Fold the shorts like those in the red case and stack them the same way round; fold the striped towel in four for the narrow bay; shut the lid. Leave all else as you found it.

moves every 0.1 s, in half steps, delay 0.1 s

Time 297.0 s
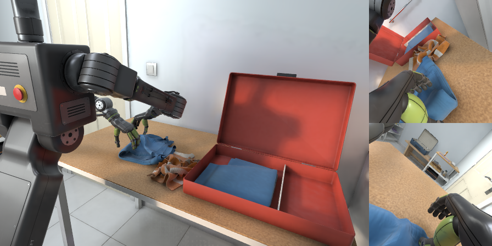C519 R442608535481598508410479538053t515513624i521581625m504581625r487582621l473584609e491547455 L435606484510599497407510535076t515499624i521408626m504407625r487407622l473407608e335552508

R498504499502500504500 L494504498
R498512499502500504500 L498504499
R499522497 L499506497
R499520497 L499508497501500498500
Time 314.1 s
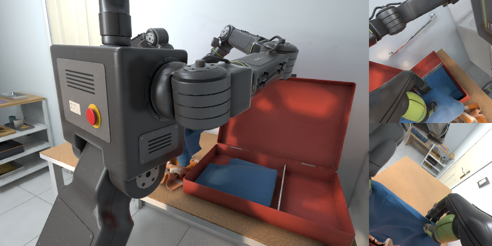C519 R521530479500600500414500551003t517540624i521559626m504557626r488550622l473551610e562499400 L497535438500600500412500548003t514462623i520444626m504443625r487446621l472447610e420511493

hold
hold
hold
hold
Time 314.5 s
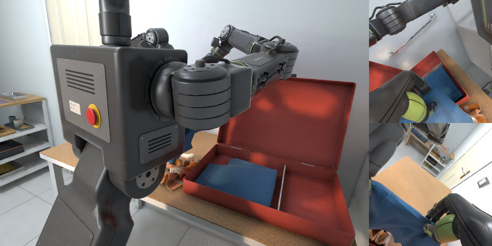C519 R521530479500600500414500551003t517540624i521559626m504557626r488550622l473551610e562499400 L497535438500600500412500548003t514462623i520444626m504442625r487446621l472447610e420511493

hold
hold
hold
hold
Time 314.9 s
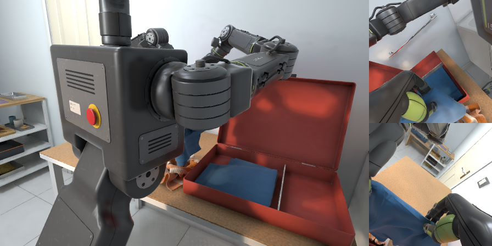C519 R521530479500600500414500551003t517540624i521559626m504557626r488550622l473551610e562499400 L497535438500600500412500548003t514462623i520444626m504443625r487446621l472447610e420511493

hold
hold
hold
hold
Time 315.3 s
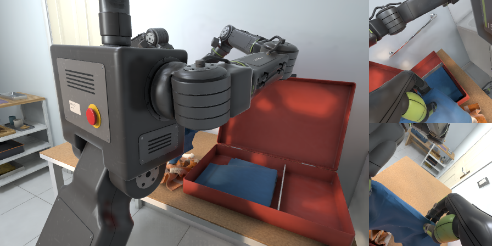C519 R521530479500600500414500551003t517540624i521559626m504557626r488550622l473551610e562499400 L497535438500600500412500548003t514462623i520444626m504442625r487446621l472447610e420511493

hold
hold
hold
hold
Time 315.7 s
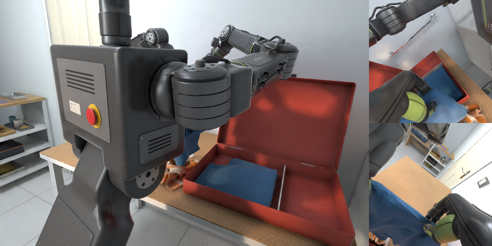C519 R521530479500600500414500551003t517540624i521559626m504557626r488550622l473551610e562499400 L497535438500600500412500548003t514462623i520444626m504443625r487446621l472447610e420511493

hold
hold
hold
hold
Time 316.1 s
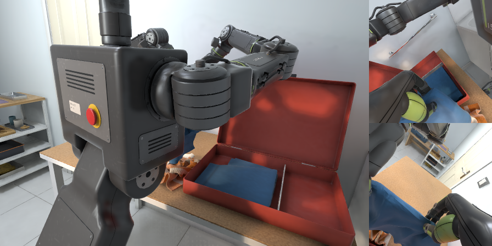C519 R521530479500600500414500551003t517540624i521559626m504557626r488550622l473551610e562499400 L497535438500600500412500548003t514462623i520444626m504443625r487446621l472447610e420511493

hold
hold
hold
hold
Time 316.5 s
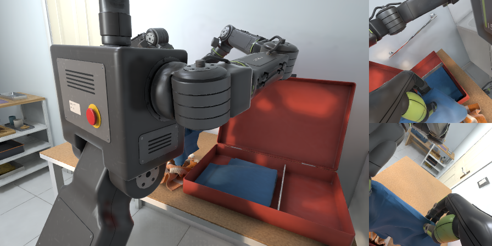C519 R521530479500600500414500551003t517540624i521559626m504557626r488550622l473551610e562499400 L497535438500600500412500548003t514462623i520444626m504443625r487446621l472447610e420511493

hold
hold
hold
hold
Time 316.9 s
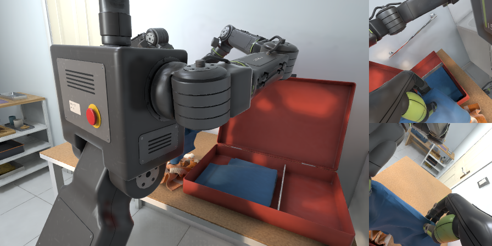C519 R521530479500600500414500551003t517540624i521559626m504557626r488550622l473551610e562499400 L497535438500600500412500548003t514462623i520444626m504443625r487446621l472447610e420511493

hold
hold
hold
hold
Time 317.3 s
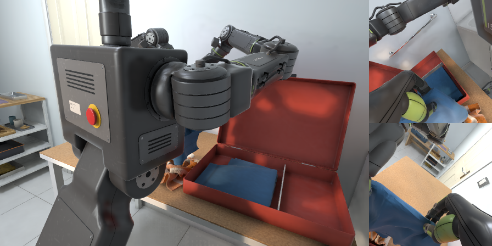C519 R521530479500600500414500551003t517540624i521559626m504557626r488550622l473551610e562499400 L497535438500600500412500548003t514462623i520444626m504443625r487446621l472447610e420511493

hold
R505508492 L505506492
R512520489 L512518486
R523534484 L520530480
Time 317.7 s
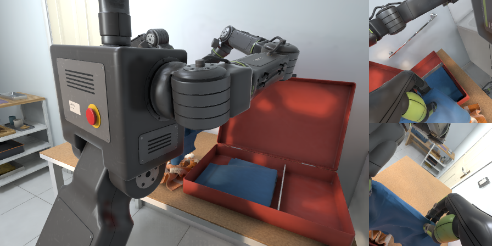C519 R521531479500600500414500551003t517540624i521559626m504557626r488550622l473551610e562500399 L497536437500600500412500548003t514462623i520444626m504442625r487446621l472447610e420511493

R530542479 L529538478
R534544477 L533542476
R533544479 L533542476
R533544479502500501500 L533542476
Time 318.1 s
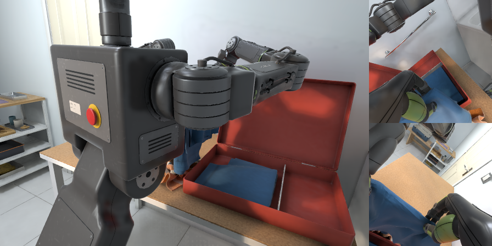C519 R528541475500600500414500551003t517540624i521559626m504557626r488550622l473551610e568505395 L504545433500600500412500548003t514462623i520444626m504443625r487446621l472447610e427515493

R534542477e523526472 L533540476502500501500
R537540476502500501500e522522474 L533542476
R538540479e519526474 L535542475
R538540479501500503500e516524475 L537540476502498501500
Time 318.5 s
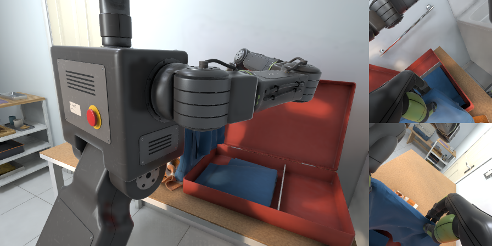C519 R536551470499600500414499551003t517540624i521559626m504557626r488550622l473551610e573511389 L511554429499600500412499548003t514462623i520444626m504443625r487446621l472447610e436520492

R538544479e515528474 L534542477
R538538479502500501500 L535540475
R536538478 L535542475
R538538479502500501500 L536542478502500501500
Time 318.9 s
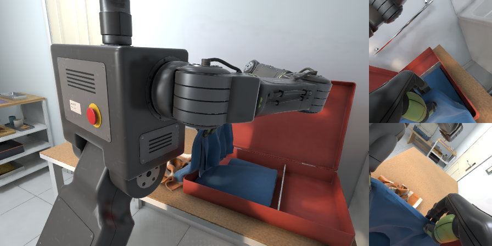C519 R544561466498600501414498551003t517540624i521559626m504557626r488550622l473551610e577517383 L519564425498600501412498548003t514462623i520444626m504443625r487445621l472447610e445525490

R539540477 L536540478
R539540477502500501500 L535540475
R538538479502500501500 L535540475502500501500
R538540479502500501500 L534540477
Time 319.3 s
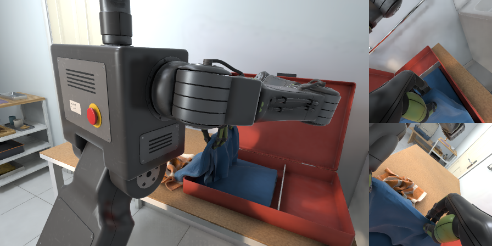C519 R552570461497600502414497551003t517540624i521559626m504557626r488550622l473551610e579523378 L528573420497600502412497548003t514462623i520444626m504443625r487445621l472447610e454531486

R538540479502500501500 L536540478502500501500
R538538479503500502500 L534540477501500503500
R538538479e505514482 L534538477
R538540479503500499500 L534538477502498501500
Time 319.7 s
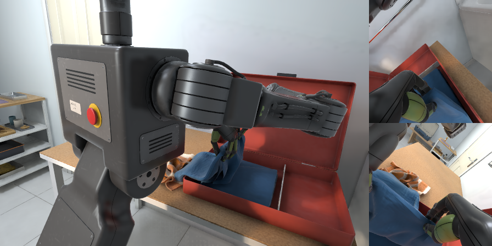C519 R560579457496600503414495551003t517540624i521559627m504557626r488550622l473551610e581528373 L536582416495600502413494548003t514462623i520444626m504443625r487445621l472447610e462536481

R538538479503500499500 L534538477502498501500e539512470
R538536479 L534536477502500501500e536510471
R539538480503500502500 L534536477502500501500
R538538482m501489495 L534538477502500501500
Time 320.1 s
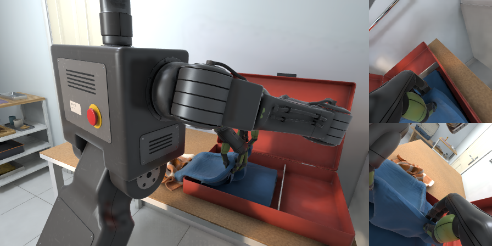C519 R569588452495600505414494551003t517540624i521559627m504557626r488550622l473551610e581532369 L544590411493600504413492548003t514462623i520444626m504443625r487445621l472447610e470539475

R538536479503500499500 L535536475501500503500
R538534479504500501500 L537534476501500503500
R540534479 L538532475503500502500
R543534478504500501500 L538530475503500502500i500518492
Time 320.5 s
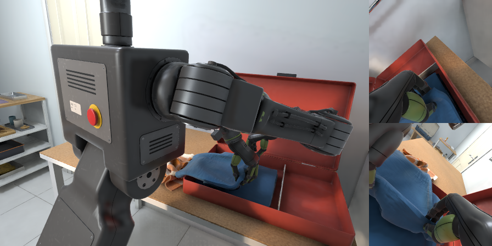C519 R578597447494600507414491550003t517540624i521559627m504557626r488550622l473551610e581536366 L552598407491599505413490548003t513462623i520444626m504443625r487445621l472447610e477542467

R543532478 L539528473502500504500
R541532477503500499500 L539526473502500504500
R540530479504500498500 L536526474502498504500
R535522482506502499500 L531520478504498505500e526516445
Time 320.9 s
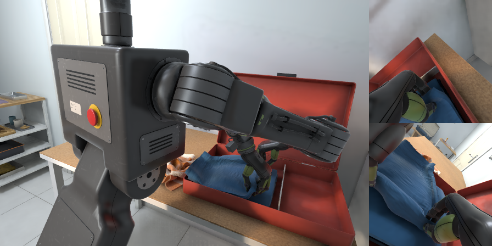C519 R587604442494599509414490550003t517540624i521559626m504557626r488550622l473551610e580540365 L561604402488599507413486548004t513462623i519443626m504443625r487445621l471446610e485544457

R529516485 L524512482504500505500l501502499e520516451
R519514489 L513508487501500503500m500509496
hold
hold
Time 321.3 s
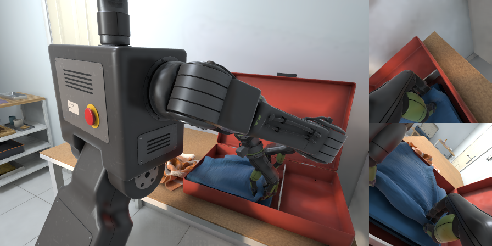C519 R591605440493599512414488550003t517541624i521559627m504557626r488550622l473551610e579541366 L565606400484598509413482547004t513462623i518443626m504442625r487445621l471446610e489546448

R508512495
hold
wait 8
R505500496 L502496494
R505490496 L503488492
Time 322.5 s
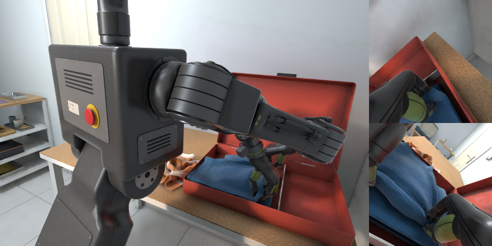C519 R591605440493599512414488550003t517541624i521559627m504557626r488550622l473551610e579541366 L565606400485598509414482547004t513462623i518443626m504442625r487445621l471446610e489546448

R510488495 L507488490
R514492493 L510490488t505474489i501518493
R509494494t500519492i499484494m500492497r500502500l499502500 L508494488t504481493i502513495m500505498r501500500l501499500
R505494496t499504498i500494497m500499498r500507500l500504499 L504496491t503496499i502502498m500499499r500495500l501493500
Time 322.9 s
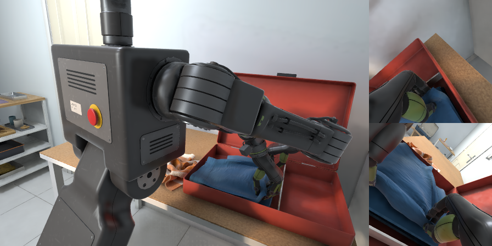C519 R594604439494599511414489550002t517541624i521559627m504557626r488550622l473551610e580540364 L568604399484598509414482547004t513462623i518443626m504443625r487445621l471447610e491545447

R504494498t498492501i500503499m500505499r500509499l499515501 L503496492t502508501i502493499m500493500r500491500l501491500
R506496499i499502499m500504499r500510500l500507500 L504496493i500494500m500495500l501492499
R504496498t497487500i499508499m500509500r500509499l500507500 L506498494t502513501i500488500m501490500r500490500l502489499
R502496497t498490500m500505500r500507500l500506499 L507498497i500493500m500495500r500495500
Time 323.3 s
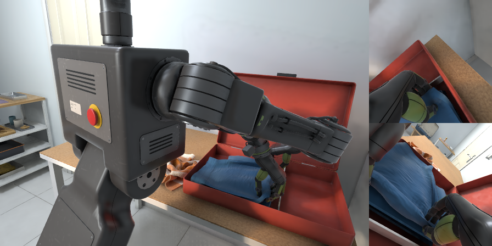C519 R595604438494599511414489550011t516535624i521561625m504561625r488559621l472562610e580540365 L569604397485598508414482547015t514468624i521438625m504437625r487437621l472438610e492545444

R503496495t499491500i500509500m500507500r500508500l501508500 L505498496t500509500i500492500m500492500r500492500l500490500
R502498497t500496500i500504500l500508500 L503496495t500504500
Rt500499500m500502500
Lm500499500l500499500
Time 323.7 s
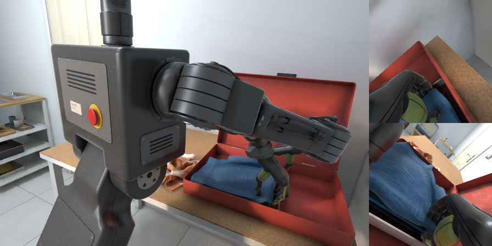C519 R597604437494599511414489550030t515524624i521570625m504569625r488569621l473570609e580540365 L571604396485598508413483547034t515478624i521429625m504428625r487428621l472426609e493545442

hold
hold
L497498501
R497496498
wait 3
R498482499 L498476499498500496500t500501500i500499500m500499500r500499500l500499500
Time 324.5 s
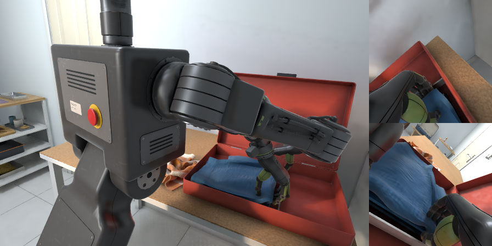C519 R597604437494599511414489550030t515524624i521569625m504569625r488570621l473572609e580540365 L571604396485598508413483547036t515479624i521428625m504427625r487427621l472425609e493545442

R498464499499500497500t500501500i500501500r500498500l500497500e510478492 L498454499495500492500t500503500i500497500m500497500r500497500l500497500
R497452498498504496500t501506499i500499500m500499500r500495500l500495500 L486432507493498488500i500497500
R494448498495508497500t500502500i500497500m500498500r500498500l500498500 L469422515494496487500t500504500i500496500m500497500r500497500l500497500
R494456498495510497500t501507499i500498500r500497500l500498500 L447428530495494490500i500498500e462480576
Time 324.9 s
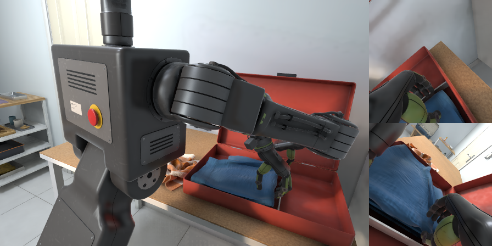C519 R597598437496599511415491551028t515526624i521570625m504569625r488568621l473569609e582536362 L571596396490599505412488547040t515481624i521425625m504425626r487425621l472423609e491543448

R494466498497510498500t500500501i500498500m500498500r499500500l500500499 L429442539495494492500t500503500i500498500m500498500r500498500l500498500e455462587
R494474498496508499500t500504499l500499500 L417454546496494495500e446464586
R494476498497508498500t501510497i500495499m500497499r500499500 L414460547498496496500t500502500i500498500m500498500r500498500l500498500
R492478497498508499500t500502500i500501500m501500500 L413466548498496496500
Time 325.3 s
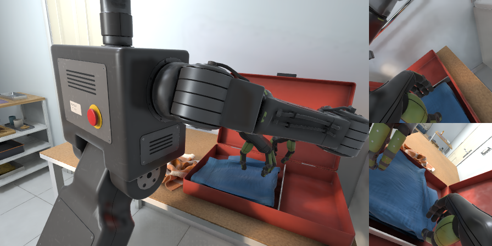C519 R597590437498600507418494557022t515529624i521567625m504566625r487566621l473568609e584532358 L557583404497600502410496543046t515484624i521423625m504423626r487422621l472420609e481537466

R495480497498508499500t500506499i500498500m500498500l500498500 L413470548498494496500i500498500m500498500r500498500l500498500
R495482497496508499500t499496501i500501500m500500501r500499500 L411478552498492499500i500499500
R497484498496508499500t500506498i500495499m500497499r500498500l500498500 L413482553498490499500
R497484498498508499500t500496501i500502500m500501500 L412486555499488502500
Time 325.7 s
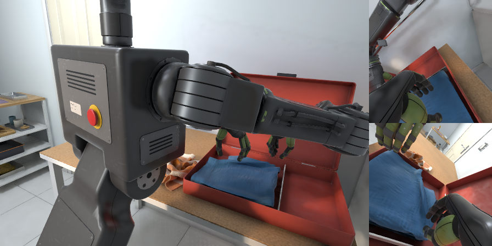C519 R596587436499600505422496562014t516536623i521565625m504565625r487565621l473566609e585530356 L539576415501600500408500539049t515485624i521421625m504421626r487420621l472418609e464536479

R497486498498508499500t500504499i500498500m500498499l500498500 L413488556501488503500e408486542
R497488498497508501500t500495502i500499501m500498501r500499500l500499500 L412488557501488503500e402482536
R495488497497508501500t500497502i500499501m500497501r500499500l500499500 L414490558499488502500e396484528
R495490497498508499500i500498501l500499500 L414492558500490500500
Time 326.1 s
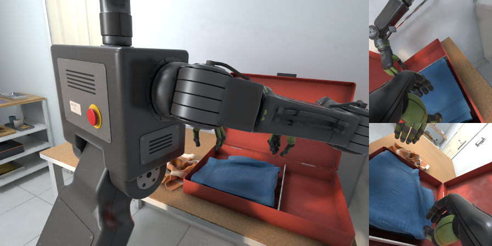C519 R596584436499600503426497567012t515536623i521563625m504563625r488563621l473565609e586529354 L521574427501600500405500531049t515485624i521421625m504420626r487420621l472418609e444534488

R497490498498508499500t500504499i500499499m500499499r500499500l500498500 L414492558502490501500
R497490498498508499500t500501500i500497500m500499500r500499500 L415492561502490501500
R497492498498506499500i501500500r500498500 L416494560499490502500
R497494498498506499500t500504499i500498500m500499500 L416496560499490502500
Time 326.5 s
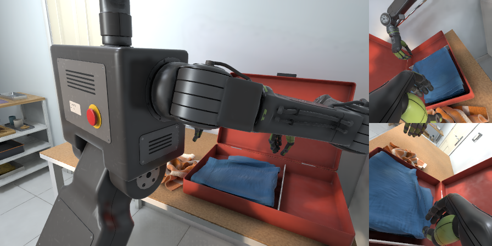C519 R596583435500600502430499571011t515535624i521562625m504561625r488562621l473563609e586528352 L502572440501600500403500523049t515485624i521421625m504420626r487420621l472418609e418530491

R498494499497506501500t500501500i500498500m500498500l500499500 L420496557502490501500
R498494499498506499500t500504499 L433498547502492501500
Rt500507498i500496499m500498499 L452498533
R499498497t500498500i500499500m500501500 L476498518500498500500
